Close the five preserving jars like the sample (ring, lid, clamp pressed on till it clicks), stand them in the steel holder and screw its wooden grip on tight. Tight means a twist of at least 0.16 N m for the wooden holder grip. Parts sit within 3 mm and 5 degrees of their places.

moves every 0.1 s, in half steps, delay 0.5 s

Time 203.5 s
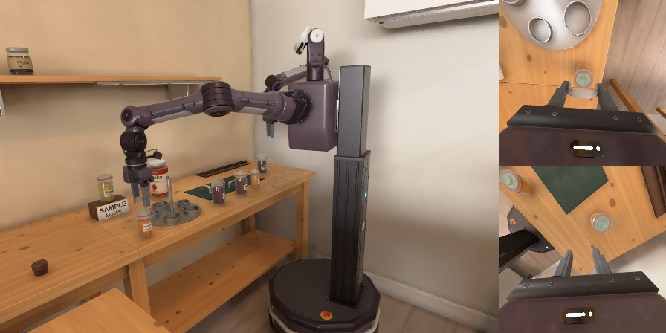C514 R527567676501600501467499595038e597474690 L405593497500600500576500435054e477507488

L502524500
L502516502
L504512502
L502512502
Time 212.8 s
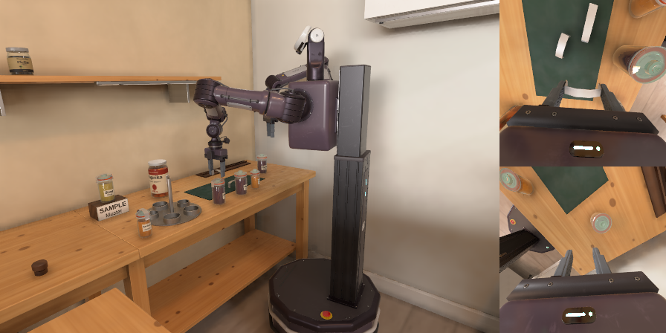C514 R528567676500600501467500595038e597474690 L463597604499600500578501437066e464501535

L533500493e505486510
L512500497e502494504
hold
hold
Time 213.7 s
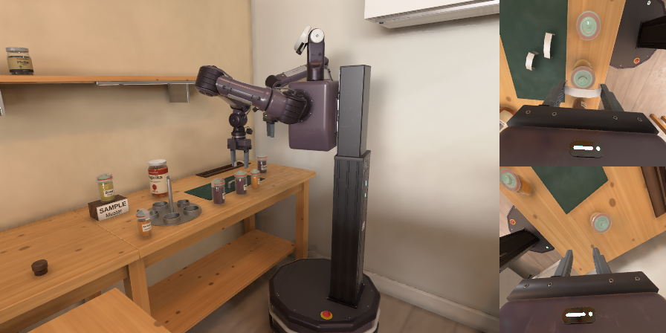C514 R528567676500600501467500595038e597474690 L486589599500600500578500437066e466492534

L500528498
L500524498
L502518498
L502512498
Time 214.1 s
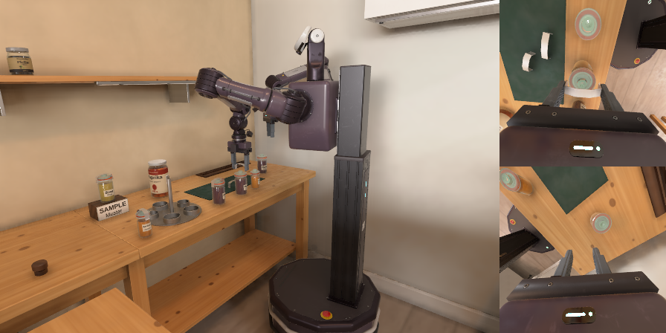C514 R528567676500600501467500595038e597474690 L487594599500600500578500437066e465495535

L502512498
L502514498
L502518498
L502522498
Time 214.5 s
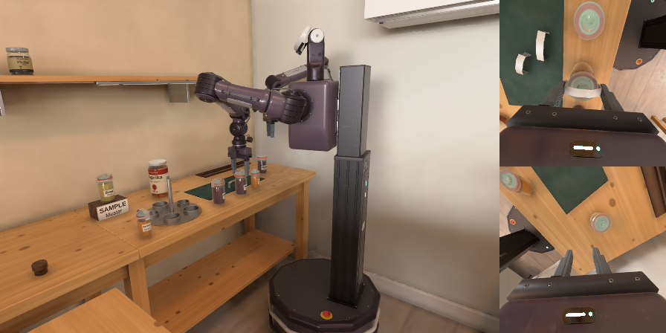C514 R528567676500600501467500595038e597474690 L486600599500600500578500437066e465499536

hold
hold
hold
hold
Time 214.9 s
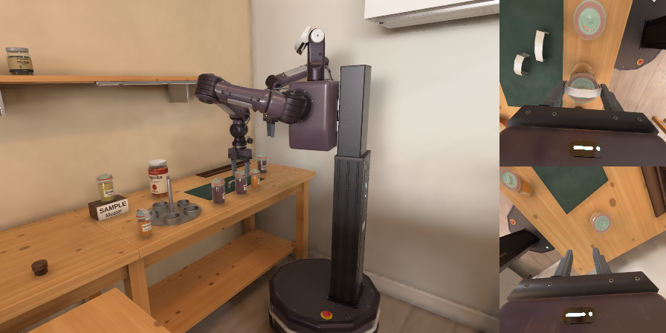C514 R528567676500600501467499595038e597474690 L486600599500600500578500437066e464499537

L504510500
L504498500
L504490500
L504484500
hold
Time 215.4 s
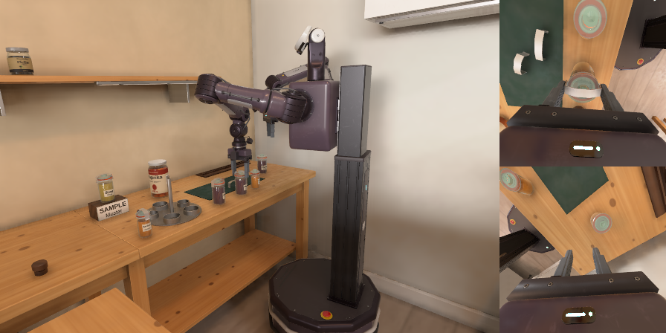C514 R528567676500600501467499595038e597474690 L486600599500600500578500437066e464499537

hold
hold
hold
L498500498
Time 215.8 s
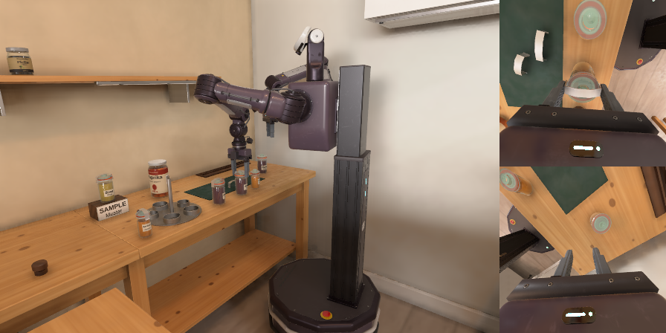C514 R527567676501600501468500595038e597474690 L486599599500600500578500437066e464499536

L498504498500500502500
L500504498
L502502498500500500514
hold
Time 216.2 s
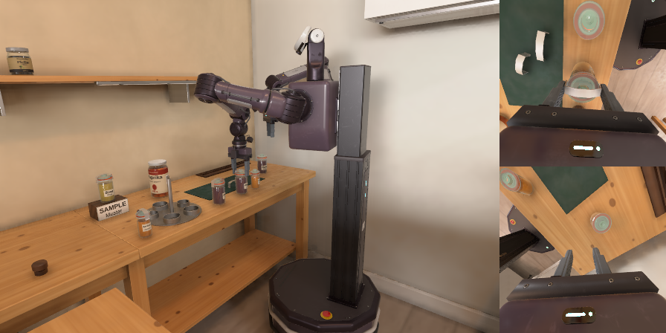C514 R528567676500600501467500595038e597474690 L486599599500600500578500437066e464499536

L500498498
hold
hold
hold
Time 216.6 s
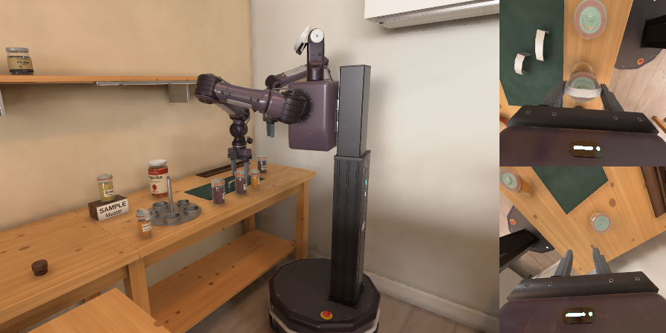C514 R528567676500600501467500595038e597474690 L486600599500600500578500437066e464499536

L502496498
L502476498e504484496
L500454498500500500491e507470489
L496436502500494500500e511464489
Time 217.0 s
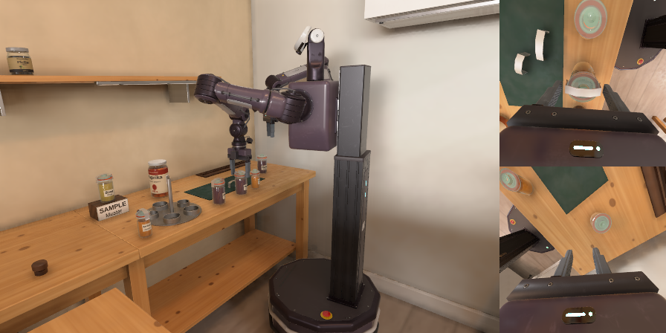C514 R528567676500600501467500595038e597474690 L486600599500600500578500437080e464499536

L491434509500486500500
L476460524500468500500
L461492538500450500500
L456508544500444500500e504496538
L456514542500442500500e506496542
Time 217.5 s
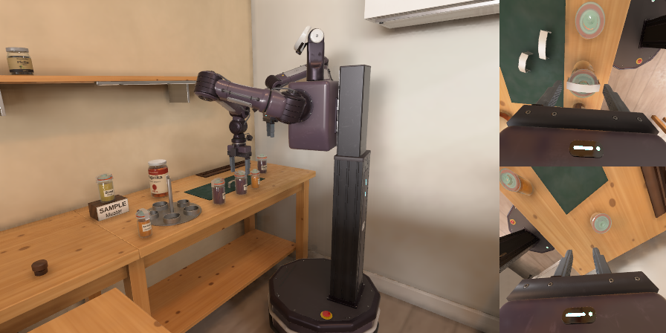C514 R528567676500600501467500595038e597474690 L486593599500600500578500438080e466494534

L454524543500442502500e500516542
L456538542502442500500e496534545
L456548542502442500500
L454556543500444502500
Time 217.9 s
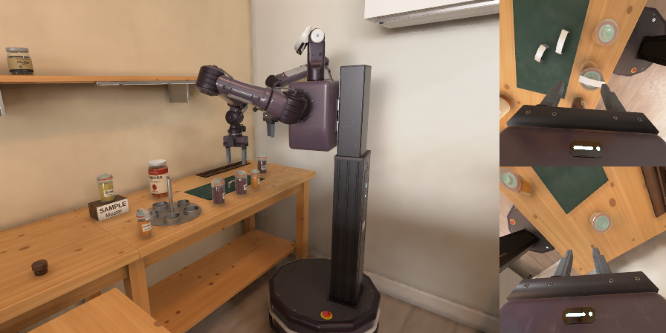C514 R528567676500600501468500595038e597474690 L479587605500600500593500462071e467492539

L458556540500446502500
L461552538502450502500
L469544531502458502500
L478534522502470502500
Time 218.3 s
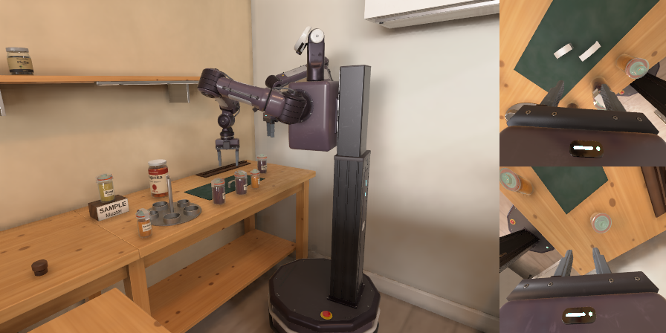C514 R528567676500600501467499595038e597474690 L469593615500600500600500506071e466498548

L489516511500484500500
hold
hold
hold
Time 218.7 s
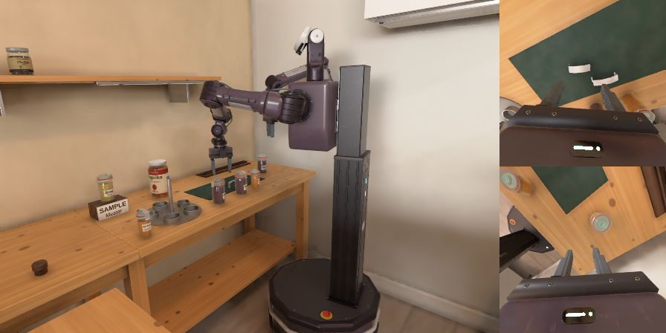C514 R528567676500600501467500595038e598474690 L460606624500600500590500544071e467508557

hold
L500522496502500502500
L500544496
L500546496e501522510
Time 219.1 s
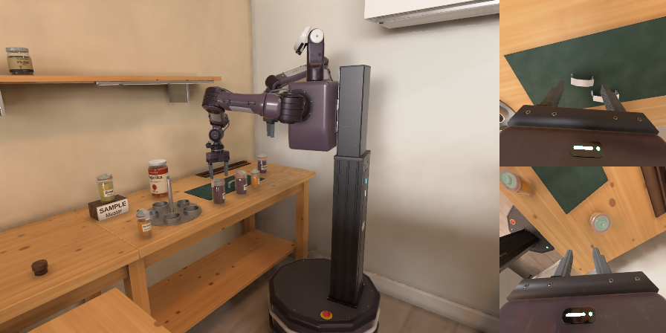C514 R528567676500600501467500595038e598474690 L458609627500600499584500554071e467510559

L500536498502500500500
L500524498
L502516498
L502508498
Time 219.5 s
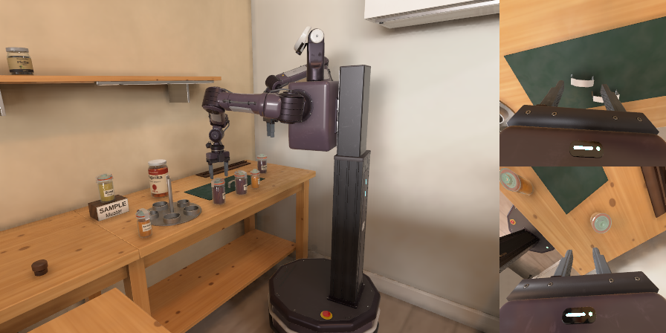C514 R528567676500600501467500595038e598474690 L458612626500600500584500554071e467513559

hold
hold
L502498498500500500473
hold
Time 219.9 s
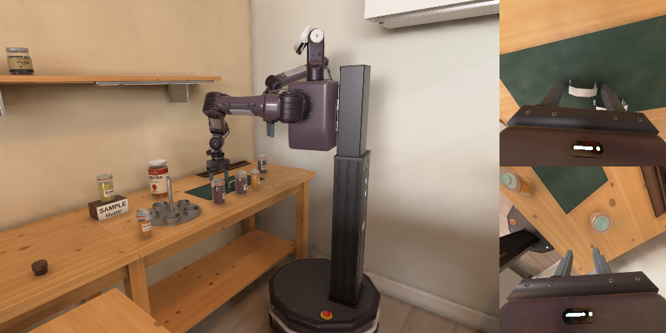C514 R528567676500600501467500595038e597474690 L457620627500600501584500554071e467516561

hold
hold
hold
hold
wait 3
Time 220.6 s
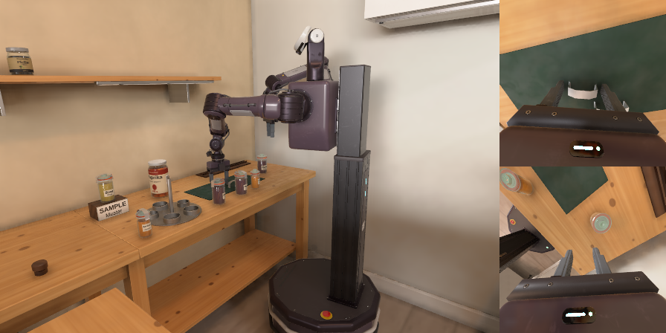C514 R528567676500600501467500595038e598474690 L457620627500600501584500554069e467516561

hold
L500478496
L506454495
L533442493500508500500
L565440488500516500500
L585442486500520500500e501460488
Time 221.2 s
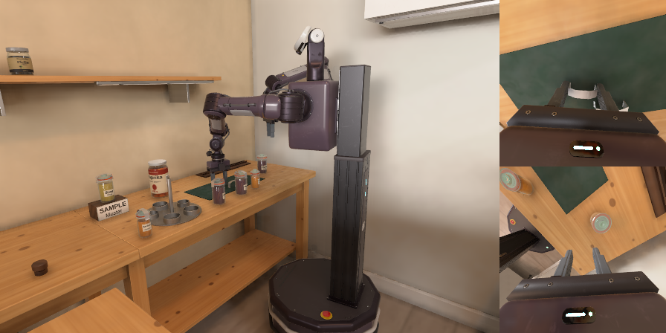C514 R528567676500600501467500595038e597474690 L457620627500600501584500554054e467516561

L593446483500522500500e503462494
L597448483500524498500e506468499
L597450483500524498500
L597458485500524500500e513464513
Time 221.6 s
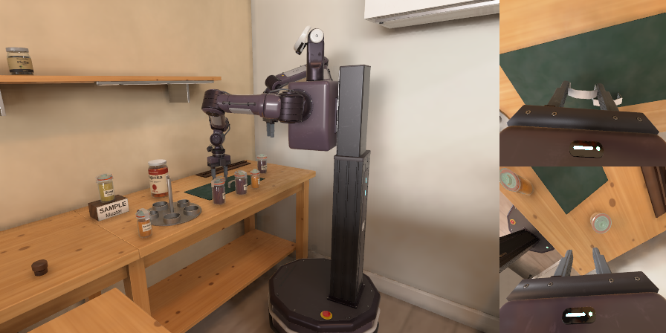C514 R528567676500600501467500595038e598474690 L462611626499600501587500550054e466510557

L591468485498522500500e520458524
L577482487498518498500e514474519
L559492488500514498500e509492515
L531498491500508500500
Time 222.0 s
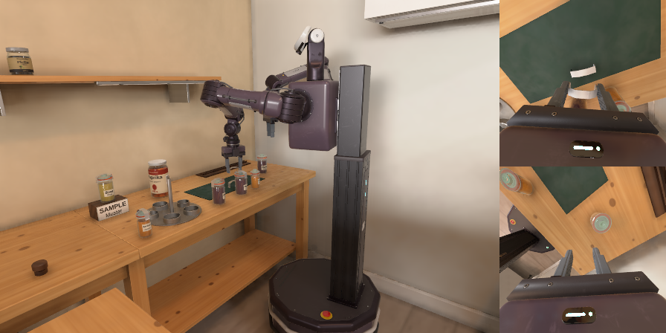C514 R528567676500600501467500595038e597474690 L482599623499600501594500535054e467502555

L510498495500504500500
hold
hold
hold
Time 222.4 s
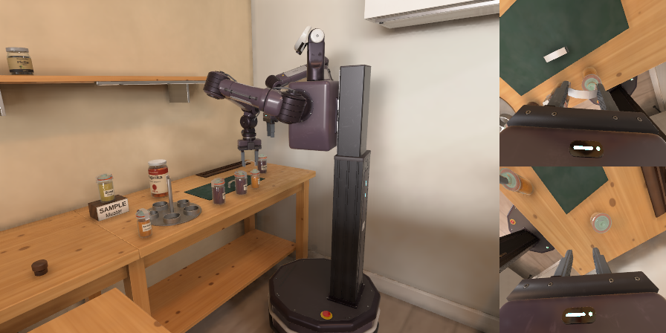C514 R528567676500600501468500595038e597474690 L501593621500600501598500520054e471496559

L502522500
L502542500
L502544498502500498500
L500534498
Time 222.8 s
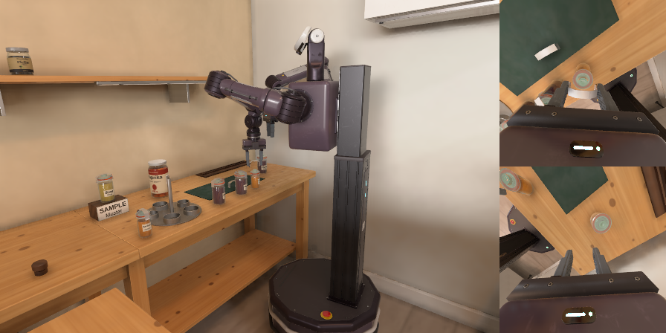C514 R528567676500600501467500595038e597474690 L503593620500600501599500517054e471495560

L500524498
L502518498
L502516498
L502514498
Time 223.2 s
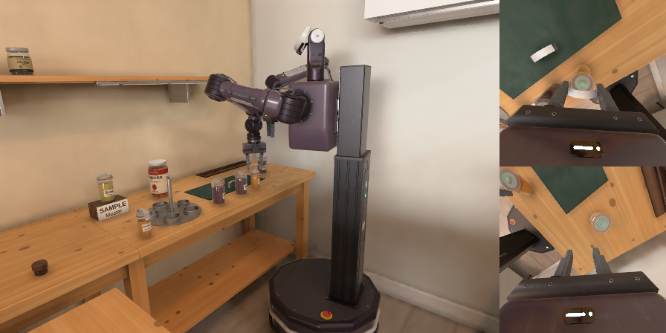C514 R528567676500600501467500595038e597474690 L503600620500600501599500517054e470500561

L502518498500500500500
L502522496
L502522498
hold
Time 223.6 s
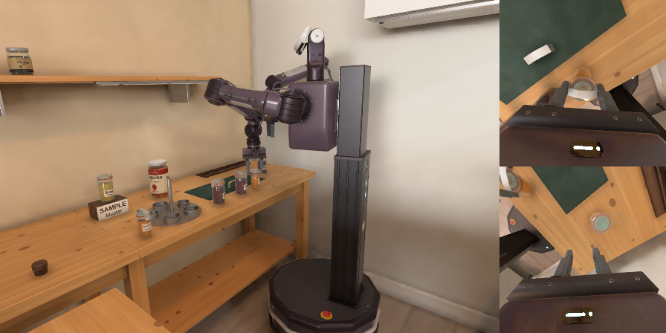C514 R528567676500600501467499595038e597474690 L503604620500600501598500517054e470502562

hold
L500510498
L500500498
L502492498e502492500
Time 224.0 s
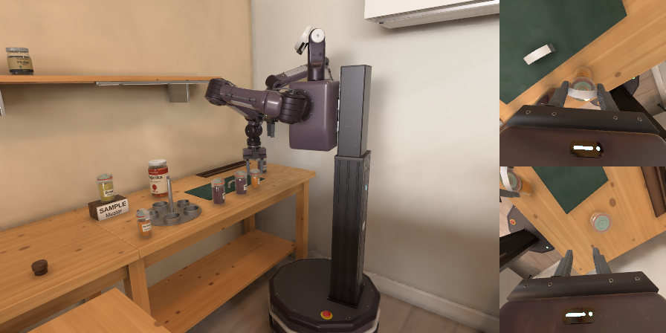C514 R528567676500600501467499595038e597474690 L503604620500600501598500517054e470503563

L502486498e502486498
L502486496
L502492496
hold
hold
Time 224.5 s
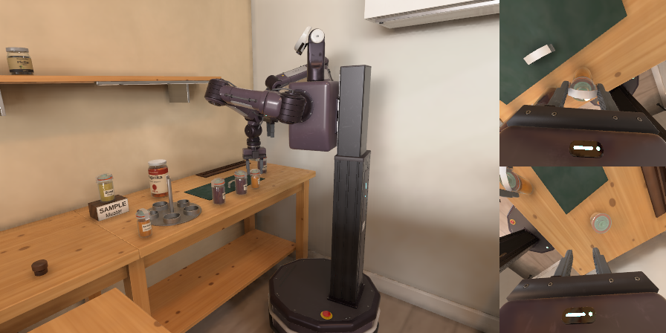C514 R527567676501600501468500595038e597474690 L503604620500600501598500517054e470502562

L500502500
L500506500500500502500
L502506498
L502504496500500500514
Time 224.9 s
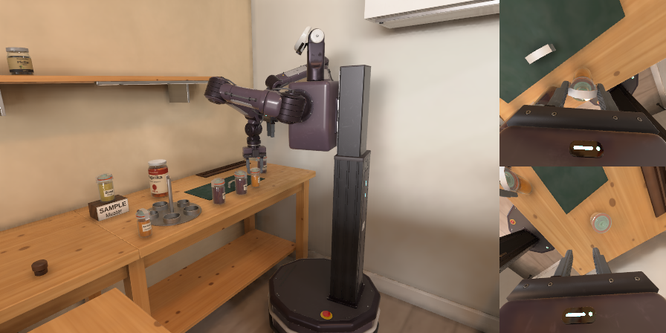C514 R528567676500600501467500595038e597474690 L503603620500600501598500517054e470501562

hold
L500498498
hold
hold
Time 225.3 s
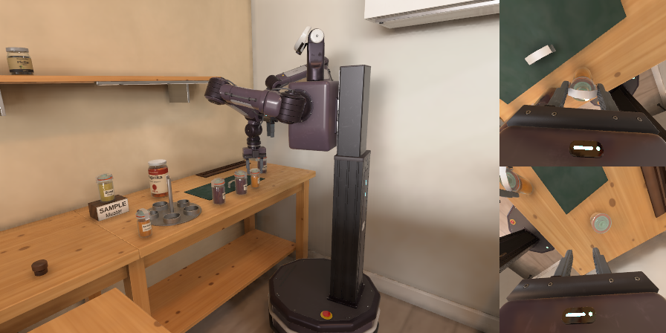C514 R528567676500600501467500595038e597474690 L503604621499600501598500517054e470502563

hold
L500496498
L500476498
L499452494
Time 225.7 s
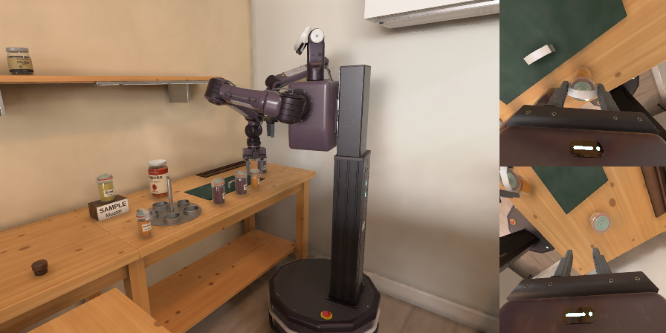C514 R528567676500600501467500595038e597474690 L503604620500600501598500517068e470502563

L488430483500498500500
L469418469500494500500e492454442
L442432443500490500500e486460413
L422454421500486500500e486472393
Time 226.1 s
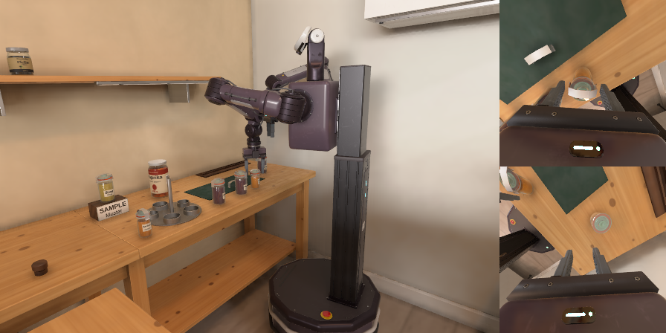C514 R528567676500600501467500595038e597474690 L503602620500600501598500517068e470501562

L413464412498484498500e497466388
L411464412498484498500e506470391
L413464414500486500500e510486395
L413464412498486502500e519486402
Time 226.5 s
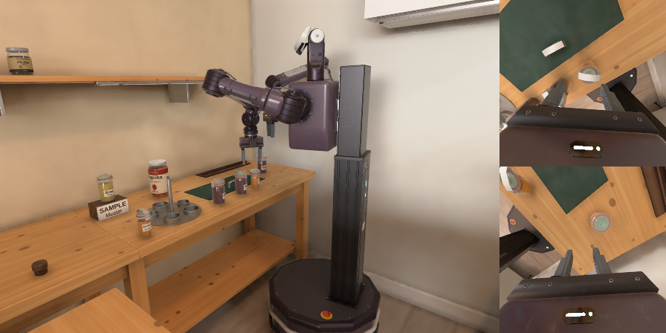C514 R528567676500600500467500595038e597474690 L496587614499600501598500521068e468492549

L413464412498484500500e526482415
L413464414498484500500e527490423
L416466418498486502500e522502436
L422468425498486502500e517508450
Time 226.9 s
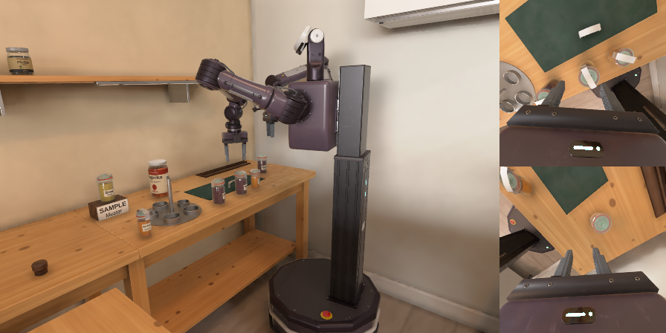C514 R528567676500600501468500595038e597474690 L477579595500600501595499533068e469487524

L436472438498488500500e513504467
L453480452498492500500
L475488474
L493496493498498502500
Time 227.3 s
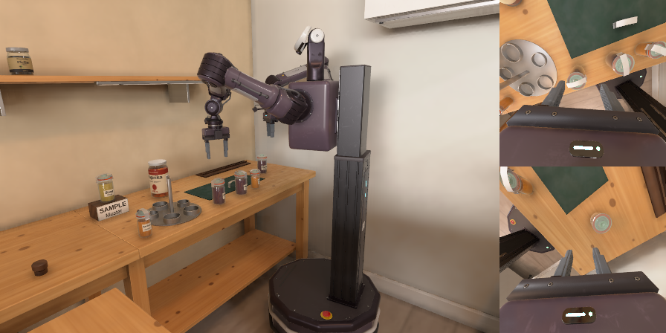C514 R528567676500600501467500595038e597474690 L458571576500600501590499543068e475485505

hold
hold
hold
hold
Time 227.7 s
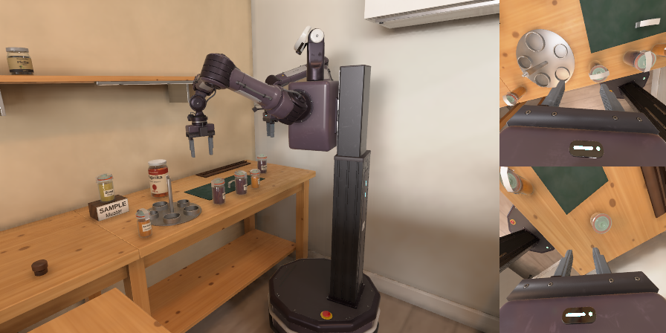C514 R527567676500600501467499595038e597474690 L447567565501600500587499549068e478486499

hold
L502498502
hold
hold
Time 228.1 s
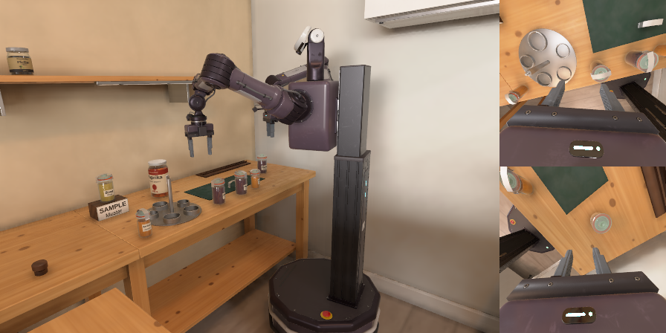C514 R527567676500600501467499595038e597474690 L447567565500600500587500549068e477486499

hold
B500503502
B501511507
B502524513
L497502492 B502536520
B502546526
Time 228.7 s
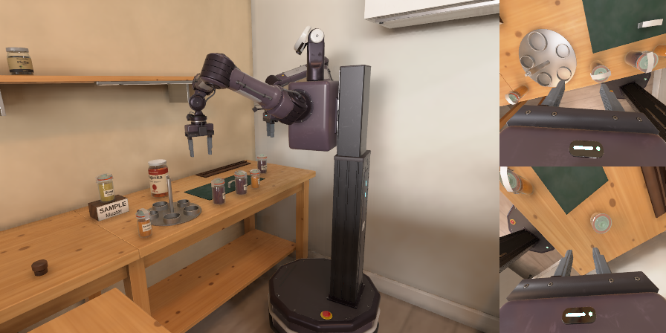C514 R527567676500600501467499595038e597474690 L447567566500600500587500549068e477486500

B502553530
B502558532
B502560534
B502558533
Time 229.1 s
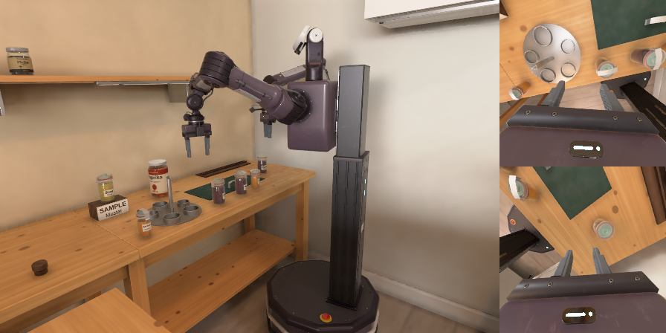C514 R519567667500600500464500593038e588474683 L443567554500600499585501552068e475486488

B502554531
B502548528
B502540523
B502529516
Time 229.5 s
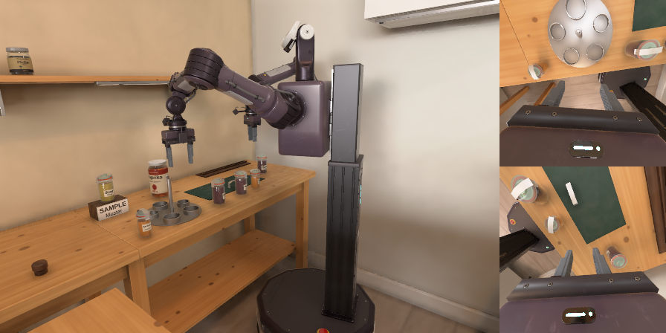C514 R497567638500600501455500589038e564474662 L432567518500600500580500560068e471486457

B501516509
B502507505
B507507506
B515516513
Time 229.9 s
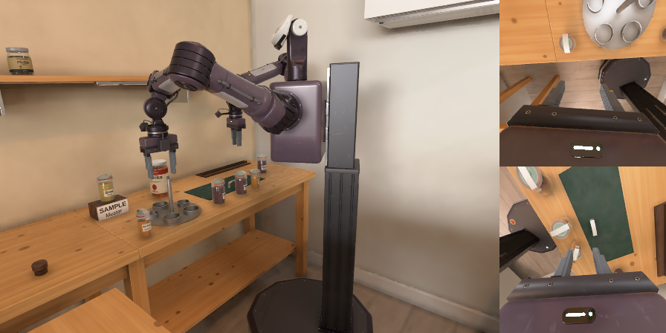C514 R480567612501600501448499585038e545474642 L426567487500600500574500567068e470486429

B524527521
B531537528
B536543533
B539546535
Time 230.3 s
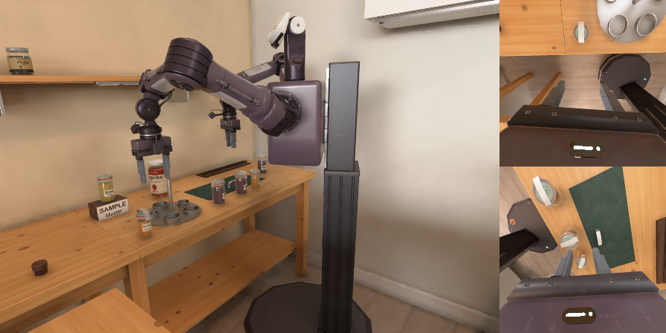C514 R476567607500600500446500584038e540474637 L425566480500600499573501569068e469486423

B539546535
B538545534
B534540532
B529534527
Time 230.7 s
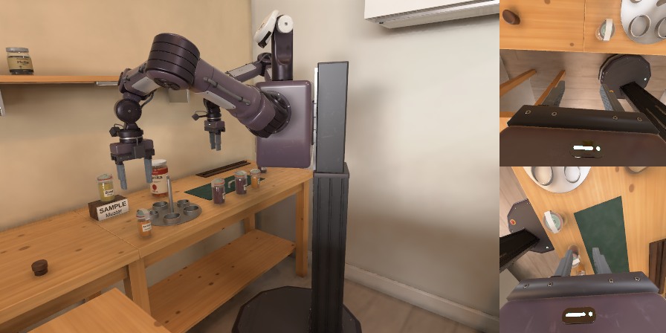C514 R452567589500600501439500579038e513473624 L411567458500600500567500574068e461486406

B522526520
B514516512
hold
hold
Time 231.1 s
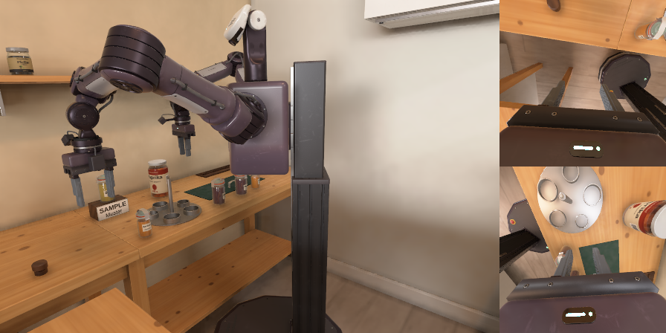C514 R424567563500600501431499572038e482474606 L397567430500600500559500581068e452486382

hold
hold
hold
hold
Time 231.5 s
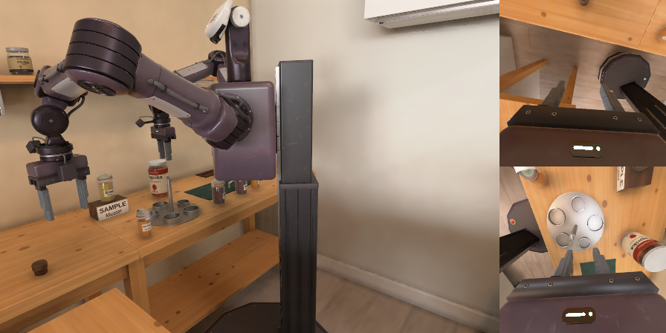C514 R414567552500600501428499570038e470474597 L392567417500600500555500583068e450486372

hold
hold
hold
E493499
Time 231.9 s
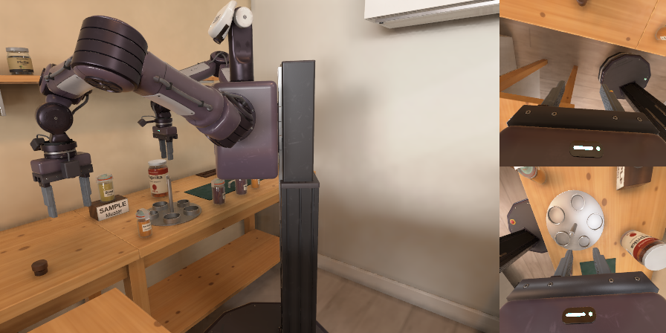C514 R415567553500600501428499570038e470474597 L393567418500600500555500583068e450486373

E473497
E444495
E413493
E385491
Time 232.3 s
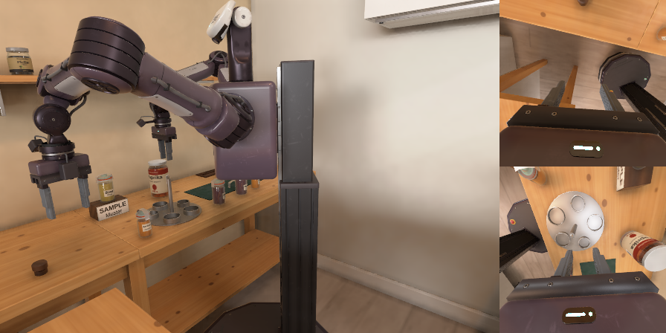C514 R415567553500600501428499570038e470474597 L393567418500600500555500583068e450486373

E363489
E348488
E343487
E347488
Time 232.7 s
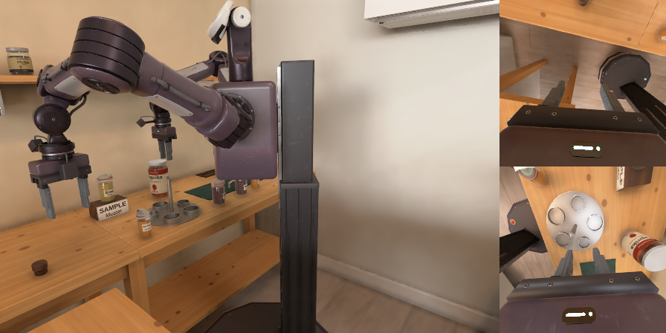C514 R414567553500600501428500570038e470474597 L393567418500600500555500583068e449486373

E359489
E379490
E407492
E440495
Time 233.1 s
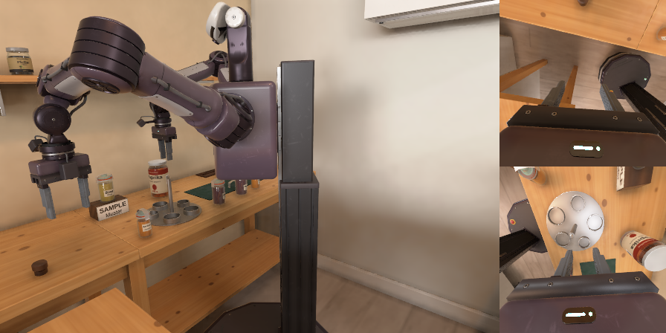C514 R414567553500600501428499570038e470474597 L393567418500600500555500583068e449486373

hold
hold
hold
hold
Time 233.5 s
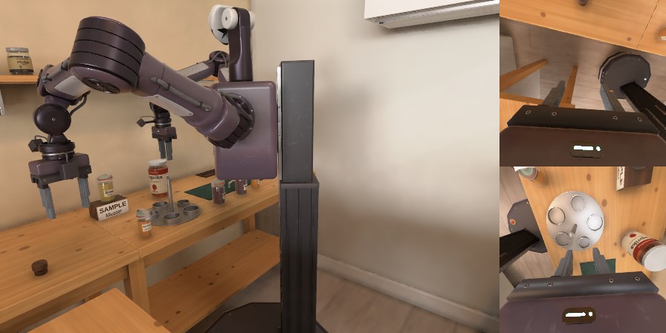C514 R414567553500600501428499570038e470474597 L393567418500600500555500583068e450486373

hold
hold
R505500503500498500540
R518510518500490500540
